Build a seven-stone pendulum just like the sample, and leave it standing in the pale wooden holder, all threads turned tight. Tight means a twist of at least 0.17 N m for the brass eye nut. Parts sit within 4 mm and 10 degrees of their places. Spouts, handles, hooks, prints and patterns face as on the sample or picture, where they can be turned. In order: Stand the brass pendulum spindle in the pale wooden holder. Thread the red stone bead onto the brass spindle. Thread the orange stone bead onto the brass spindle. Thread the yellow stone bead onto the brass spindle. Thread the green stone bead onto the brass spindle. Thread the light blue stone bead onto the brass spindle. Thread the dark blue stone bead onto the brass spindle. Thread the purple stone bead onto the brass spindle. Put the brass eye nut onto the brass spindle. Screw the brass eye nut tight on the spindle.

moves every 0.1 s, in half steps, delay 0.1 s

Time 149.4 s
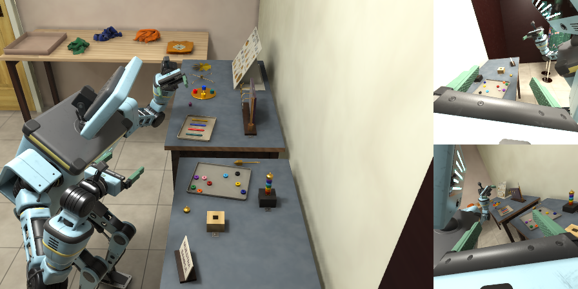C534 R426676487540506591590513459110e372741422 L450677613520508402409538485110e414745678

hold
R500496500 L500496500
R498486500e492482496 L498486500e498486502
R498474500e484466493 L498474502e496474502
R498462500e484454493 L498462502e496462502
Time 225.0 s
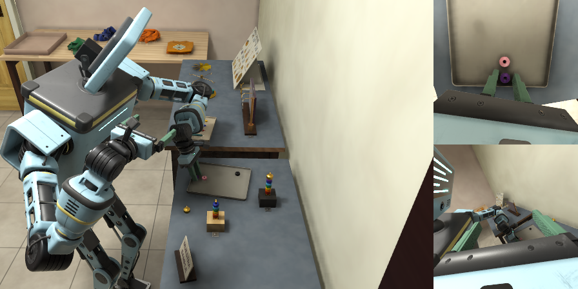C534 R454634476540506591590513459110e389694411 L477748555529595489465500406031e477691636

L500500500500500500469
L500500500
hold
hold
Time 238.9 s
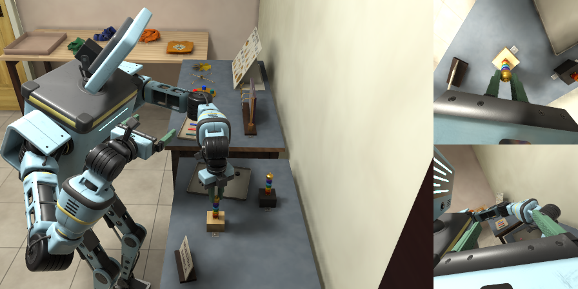C534 R454634476540506591590513459110e389694411 L497718489501600501588499548023e481667564

L498502498498510500500
hold
hold
L500502498500482502513
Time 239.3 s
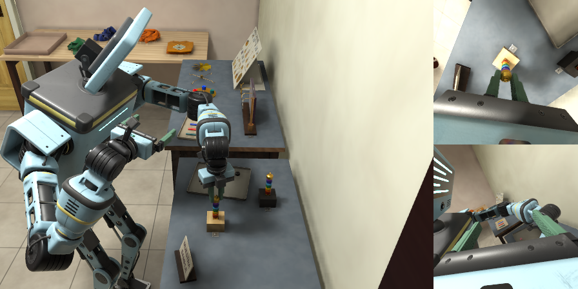C534 R454634476540506591590513459110e389694411 L497718489501600500592499540023e481667564

L500502500500458502500
L500502500498428500500
L500500502498404500500
L500500502500392502500
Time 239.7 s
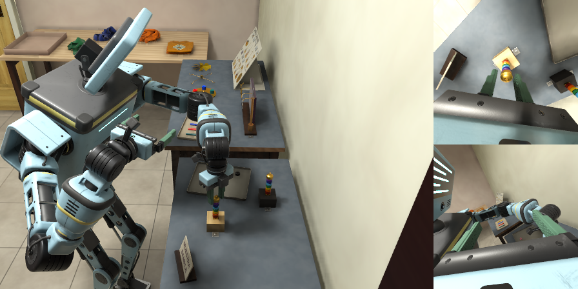C534 R454634476540506591590513459110e389694411 L497719489500600500569500572036e481668564

L502500500500390502500
L500500498500392500500
L500500500500392500500
L500500500500390500500
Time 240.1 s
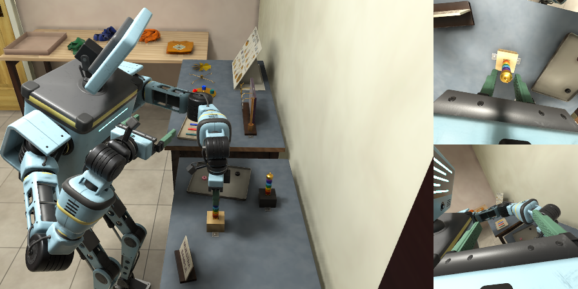C534 R454634476540506591590513459110e389694411 L497719489500600500496500600036e481668564

L500500500500390500500
L500500500500390502500
L500500500500390502500
L500500500500390500500e498512498
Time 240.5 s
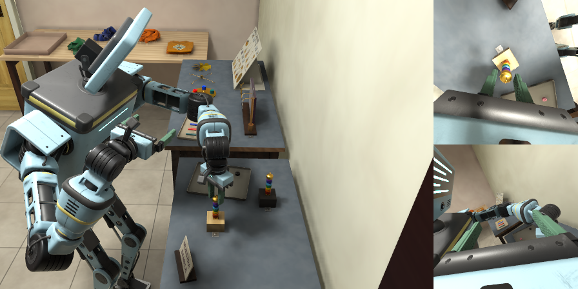C534 R454634476540506591590513459110e389694411 L497719489500600500424500565036e481669564

L500500500500392500500
L500502500500392500500
L500502500502390500500
L498500500500390502500
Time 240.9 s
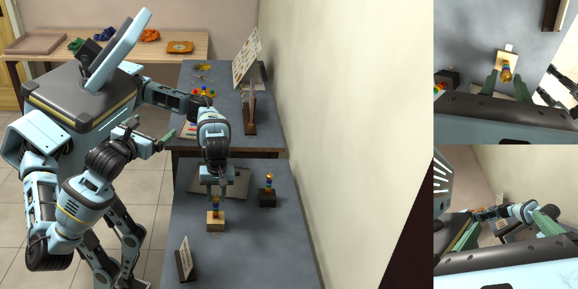C534 R454634476540506591590513459110e389694411 L497719489500600500401500489036e480671564

L500500500500390502500
L500500502500390500500
L500500500500390500500
L500500500500392500500
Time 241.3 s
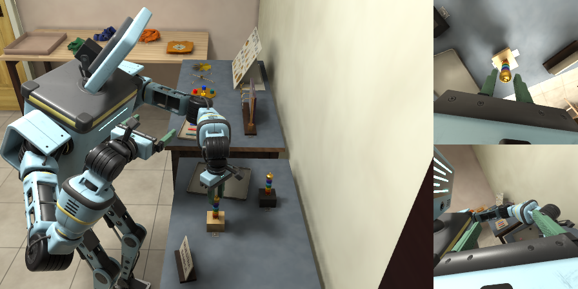C534 R454634476540506591590513459110e389694411 L497719489500600500441500420036e480672564

L500500500502392500500
L500500500502390502500
L500500500500390502500
L500500500500390500500
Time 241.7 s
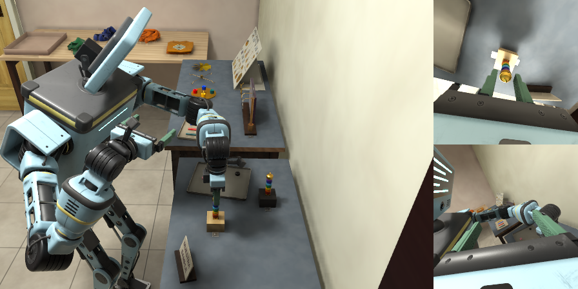C534 R454634476540506591590513459110e389694411 L497719489500600500518500402036e480673563

L500500500500390500500
L500502500500390500500
L500500500502394500500
L500500500500414500500
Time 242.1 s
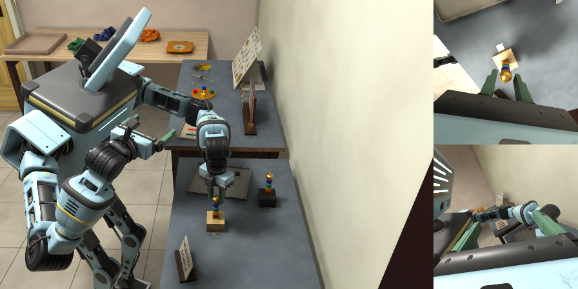C534 R454634476540506591590513459110e389694411 L497719489500600500584500446036e480674563

L500500500500442500464
L502500500500484500500
L500500500500528500500
L500500500500568500500
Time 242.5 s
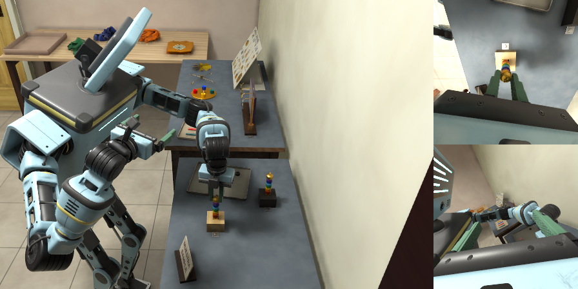C534 R454634476540506591590513459110e389694411 L497719489500600500596500473023e480675563

L500500500500596500500
L500500500500608500500
L500500500500610500500
L500500500500610500500
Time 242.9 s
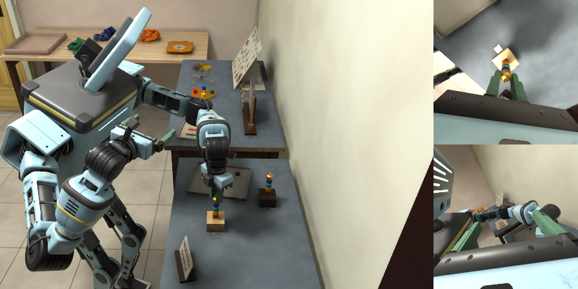C534 R454634476540506591590513459110e389694411 L497719489500600500555500417023e480674563

L500500500500610500500
L500500500498610500500
L500500500498610500500
L500500498498610498500
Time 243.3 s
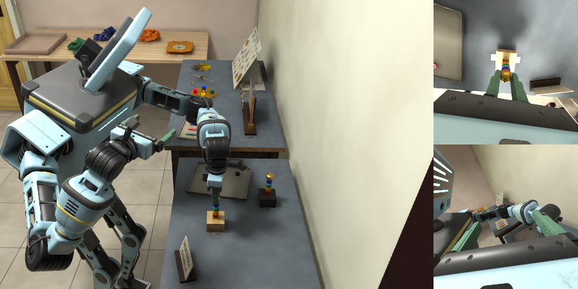C534 R454634476540506591590513459110e389694411 L497719489500600500477500403023e480672564

L500500498500610498500
L500500498500610498500
L500500498498610500500
L500500500498610500500
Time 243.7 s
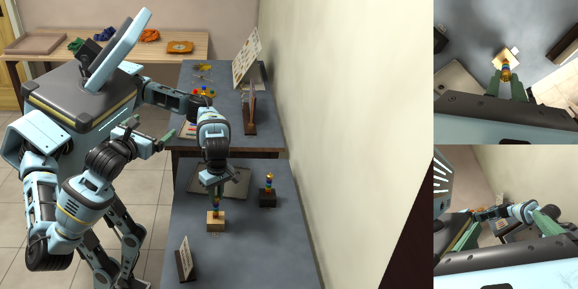C534 R454634476540506591590513459110e389694411 L497719489500600501413501451023e480671564

L500500498498610500500
L500500498498608500500
L500500498498608500500
L500500498498610500500
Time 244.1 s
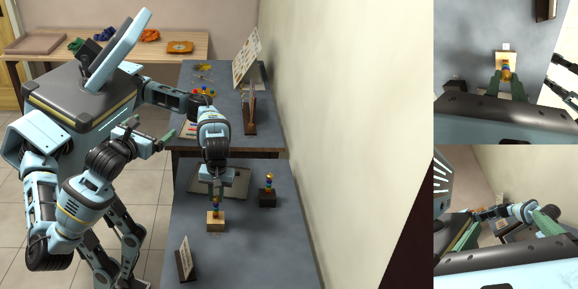C534 R454634476540506591590513459110e389694411 L497719489500600501402500520023e480669564

L500500498498610500500
L500500498498610500500
L500500498498610500500
L500500498498610500500
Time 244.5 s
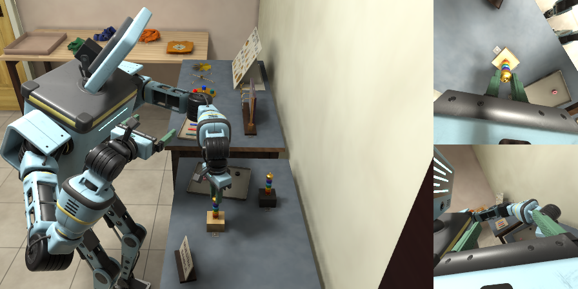C534 R454634476540506591590513459110e389694411 L497719489500600501456499590023e480669564

L500500498498610500500
L500500498498610500500
L500500498498610500500
L500500498498610500500
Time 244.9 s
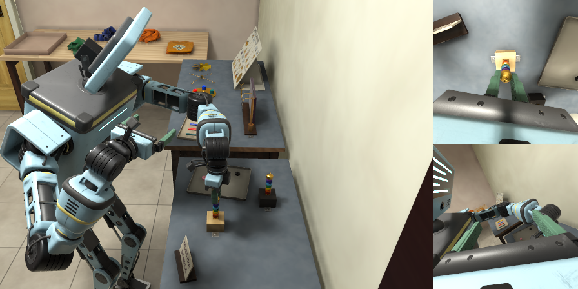C534 R454634476540506591590513459110e389694411 L497719489500600501536499593023e480668564

L500500498498606500500
L500500498498588500500
L500500498498564500500
L500500498498534500500
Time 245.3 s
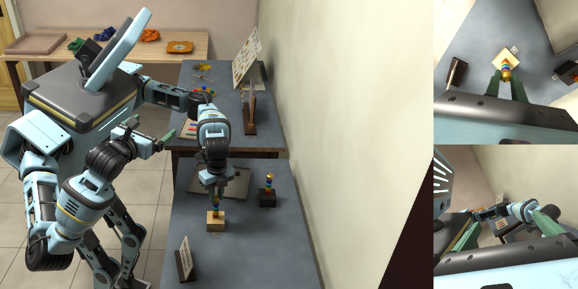C534 R454634476540506591590513459110e389694411 L497719489500600501588499547023e481667564

hold
hold
L500500500500482502513
L500500500500458502500
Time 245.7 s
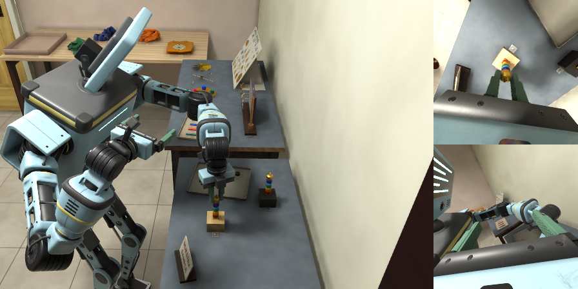C534 R454634476540506591590513459110e389694411 L497719489501600500592499539023e481667564

L498500500500428500500
L500500500500404500500
L500500500500394500500
L500500502500390500500e502510502
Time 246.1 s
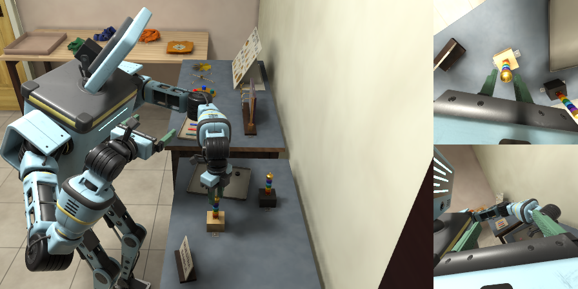C534 R454634476540506591590513459110e389694411 L497719489500600500563500578036e481667564

L500500500500390500500
L502500500500390500500
L500500500500390500500
L500502500500390500500
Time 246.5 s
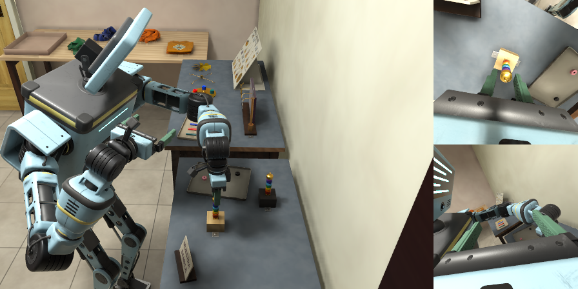C534 R454634476540506591590513459110e389694411 L497719489500600500476500597036e481669564

L500500500500390500500
L500500500500390500500
L500500500500392500500
L500500500500392502500
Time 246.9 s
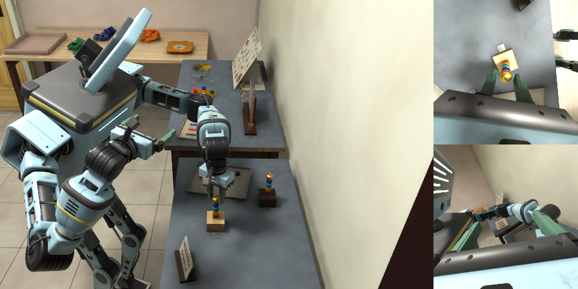C534 R454634476540506591590513459110e389694411 L497719489500600500412500548036e481669564

L500500500500390502500
L500500500500390500500
L500500500500390500500
L500500500500390500500
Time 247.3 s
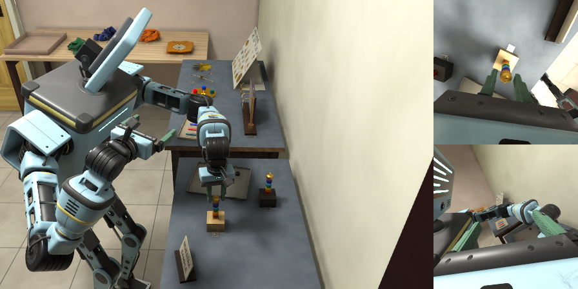C534 R454634476540506591590513459110e389694411 L497719489500600500405500469036e481670564

L500500500500390500500e498512498
L500500500500390500500
L500502500500390502500
L500500500502390502500
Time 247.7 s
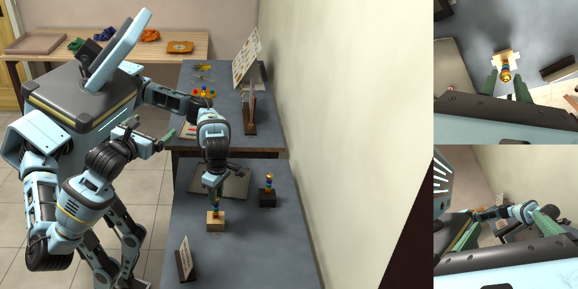C534 R454634476540506591590513459110e389694411 L497719489500600500458500409036e480672564

L500500500502390500500
L500500500500390500500
L500500500500390500500
L500500502500390500500
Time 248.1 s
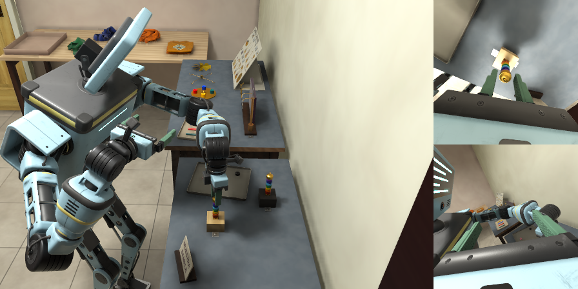C534 R454634476540506591590513459110e389694411 L497719489500600500538500407036e480673564

L498500500500392500500
L500500500500394502500
L500500500500412502500
L500500500500440500464
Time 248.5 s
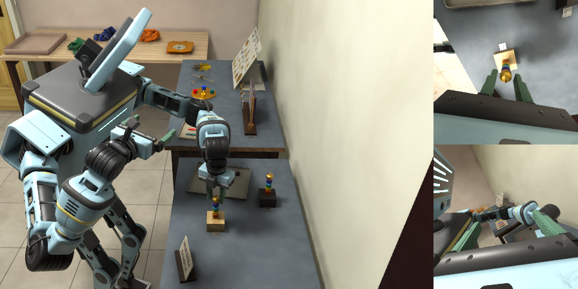C534 R454634476540506591590513459110e389694411 L497719489500600500592500462036e480675563

L500500500500486500500
L500500500500528500500
L500500500500568500500
L500500500500596500500
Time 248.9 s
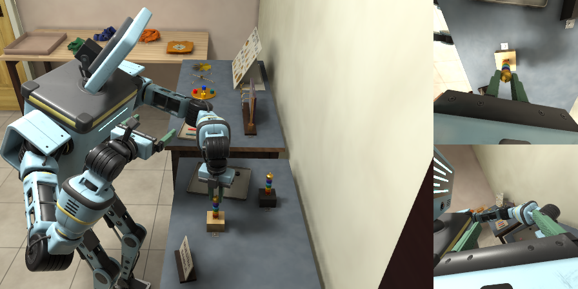C534 R454634476540506591590513459110e389694411 L497719489500600500595500468023e480675563

L500500500500608500500
L500500500500610498500
L500500500500610498500
L500500500500610500500
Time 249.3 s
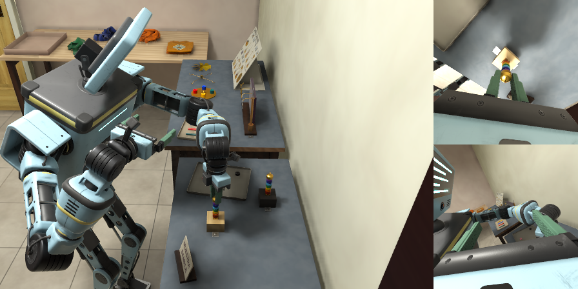C534 R454634476540506591590513459110e389694411 L497719489500600500537500407023e480673564

L502500500500610500500
L500500500498610500500
L500500498498610498500
L500500498498610498500
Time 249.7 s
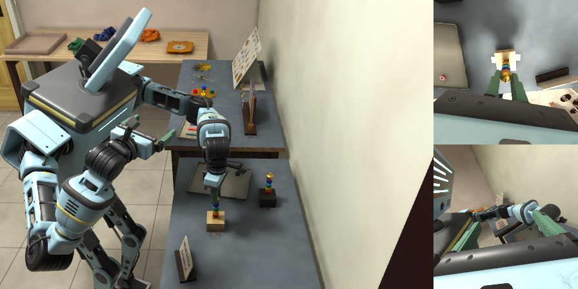C534 R454634476540506591590513459110e389694411 L497719489500600500458500409023e480672564

L500500498498610500500
L500500498498610500500
L500500498498610500500
L500500498498610500500
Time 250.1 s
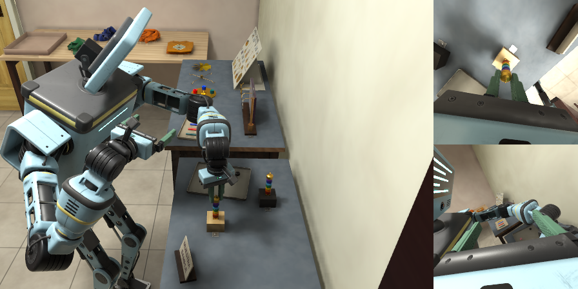C534 R454634476540506591590513459110e389694411 L497719489500600501405500469023e480670564

L500500498498608500500
L500500498498608500500
L500500498498610500500
L500500498498610500500
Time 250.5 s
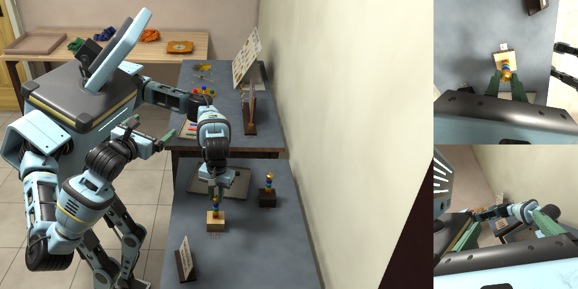C534 R454634476540506591590513459110e389694411 L497719489500600501412500548023e481669564

L500500498498610500500
L500500498498610500500
L500500498498610500500
L500500498498610500500
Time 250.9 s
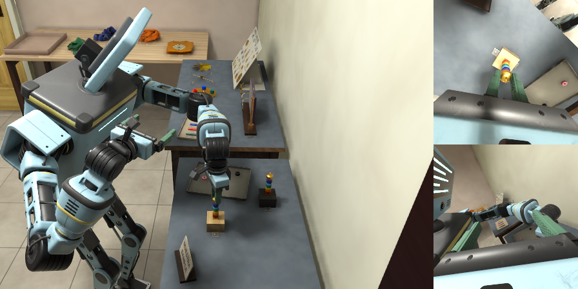C534 R454634476540506591590513459110e389694411 L497719489500600501475499597023e481668564

L500500498498610500500
L500500500498610500500
L500500500498610500500
L500500498498606500500
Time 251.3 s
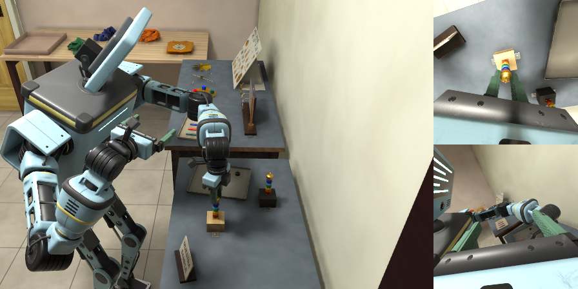C534 R454634476540506591590513459110e389694411 L497719489500600500554500584023e481668564

L500500498500586500500
L498500498500562500500
L498500500498534500500
L500500500498512500500
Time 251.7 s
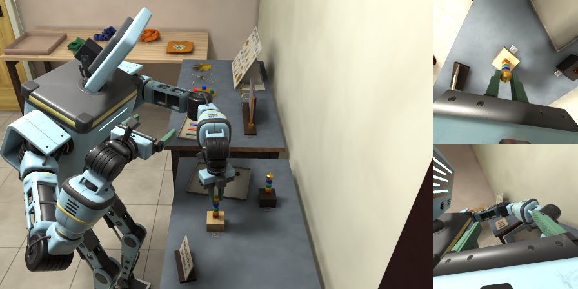C534 R454634476540506591590513459110e389694411 L497719489500600501591499541023e481667564

hold
hold
L500500498500482500513
L498500498500460500500
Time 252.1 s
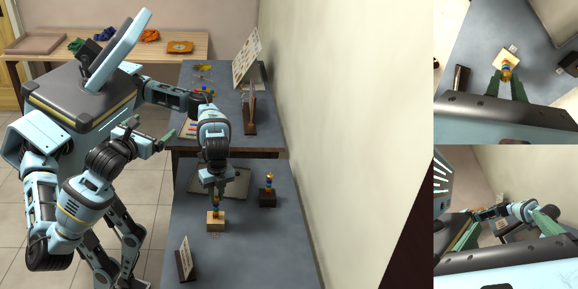C534 R454634476540506591590513459110e389694411 L497719489500600500591500541023e481667564

L500500500500430500500
L500500502500404502500
L500500502500392502500
L500500500500390500500
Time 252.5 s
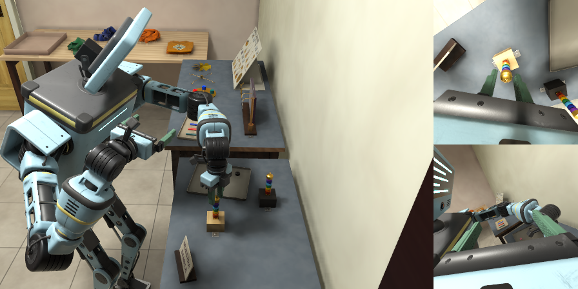C534 R454634476540506591590513459110e389694411 L497719489500600500554500584036e481668564

L500500500500390500500
L500500500500390500500e500510500
L502502500500390500500
L500502498500390500500
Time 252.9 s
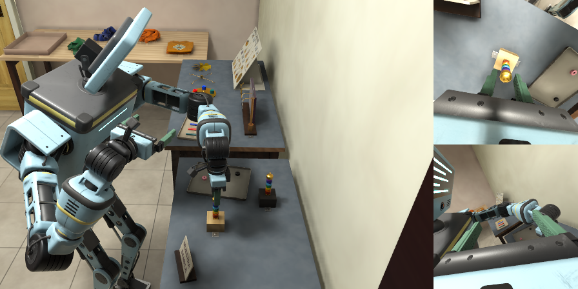C534 R454635476540506591590513459110e389694411 L497719489500600500476500597036e481669564

L500500500500390500500
L500500500500392500500
L500500500500392502500
L500500500500390502500
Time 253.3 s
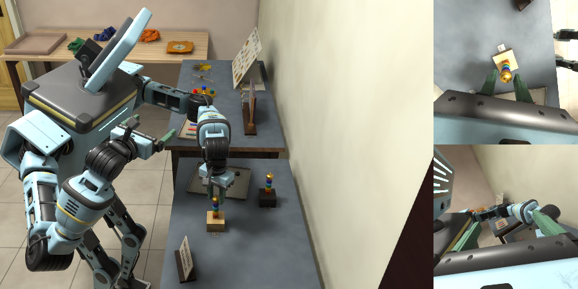C534 R454634476540506591590513459110e389694411 L497719489500600500413500549036e481670564

L500500500500390500500
L500500500500390500500
L500500500500390500500
L500500500502390500500
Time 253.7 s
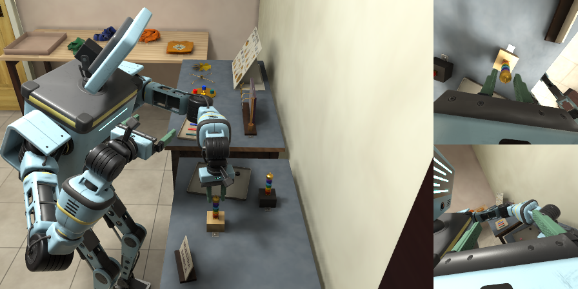C534 R454634476540506591590513459110e389694411 L497719489500600500405500469036e481671564

L500500500500390500500
L500500500500390500500
L500500500500390502500
L500500500500392502500
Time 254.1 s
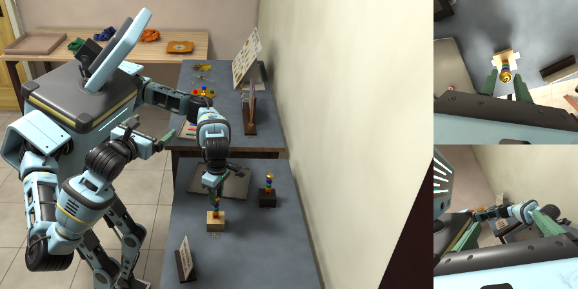C534 R454634476540506591590513459110e389694411 L497719489500600500458500409036e480671564

L500500500500392500500e498514498
L500500500500390500500
L498500500500390500500
L500500500502390502500
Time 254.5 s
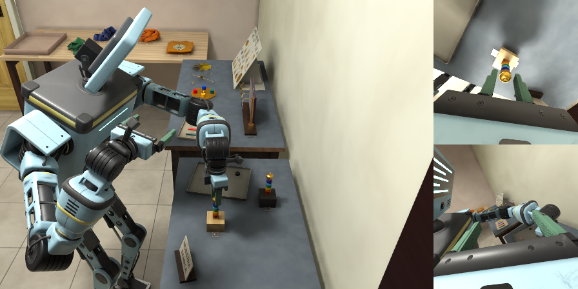C534 R454634476540506591590513459110e389694411 L497719489500600500537499407036e480674564

L500500500502390502500
L500500500500394500500
L500500500500414500500
L500500502500440500464
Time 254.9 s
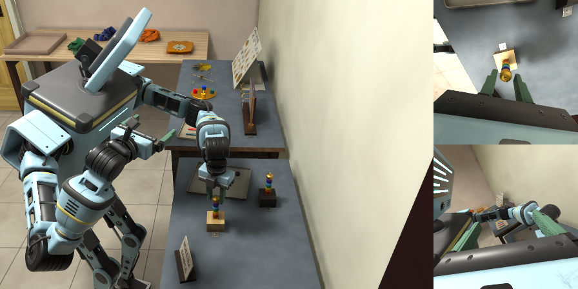C534 R454634476540506591590513459110e389694411 L497719489500600500592500461036e480675563

L500502500500484500500
L500502500500528500500
L500500500500568500500
L500500500500596500500
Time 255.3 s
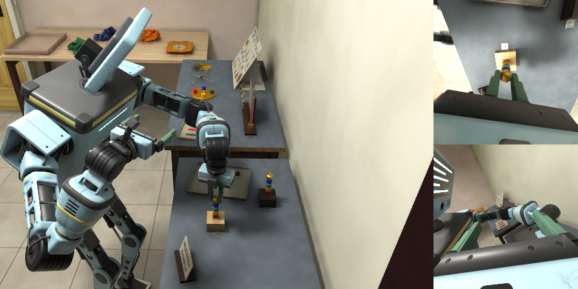C534 R454634476540506591590513459110e389694411 L497719489500600500592500462023e480675563

L502500500500608500500
L502500500500610500500
L500500500498610498500
L500500500498610498500
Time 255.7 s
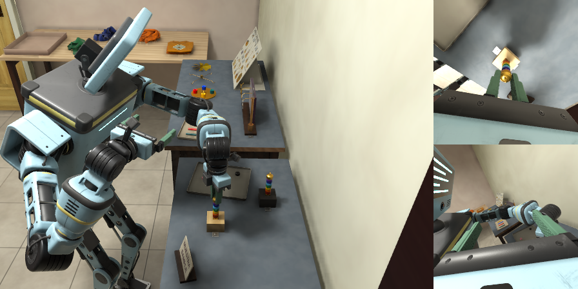C534 R454634476540506591590513459110e389694411 L497719489499600501537501407023e480674563

L500500498498610498500
L500500498498610500500
L500500498498610500500
L500500498498610500500
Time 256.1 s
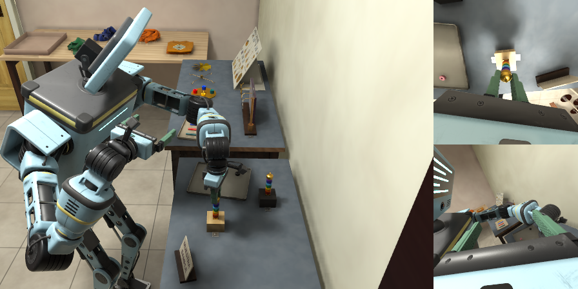C534 R454634476540506591590513459110e389694411 L497719489500600500457500409023e480672564

L500500498498610500500
L500500498498610500500
L500500498498610500500
L500500498498610500500
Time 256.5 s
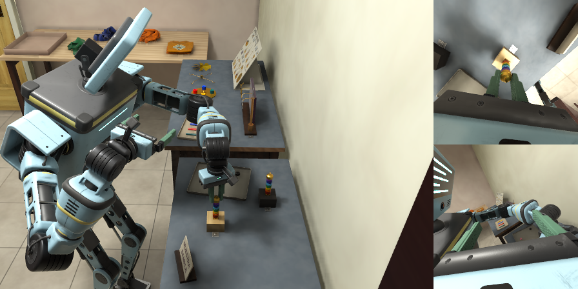C534 R454634476540506591590513459110e389694411 L497719489500600501408500460023e480671564

L498500498498610500500
L498500498498610500500
L500500498498610500500
L500500500500496500500
